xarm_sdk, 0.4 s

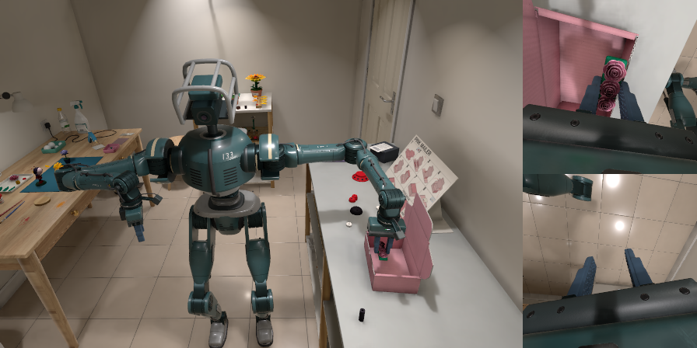R 306 -242 203, 0 0 -100, 94 34 0, 45. L 329 588 127, -1 -2 -100, -11 -99 2, 27. Base. Camera 1209 241 935, -87 -5 -49, -3 100 -5
right.set_servo_cartesian([306.4, -242.4, 202.9, 180.0, 0.3, 110.2])
right.set_gripper_position(347)
left.set_servo_cartesian([329.2, 587.5, 126.8, 179.0, 0.4, -6.4])
left.set_gripper_position(211)
base.move(0.0, 0.0, 0.0)

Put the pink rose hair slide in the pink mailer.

right.set_servo_cartesian([306.4, -242.5, 202.8, 180.0, 0.3, 110.2])
left.set_servo_cartesian([338.3, 600.0, 36.1, 179.4, 0.2, -6.5])
left.set_gripper_position(190)
base.move(-0.1, 0.1, 0.0)
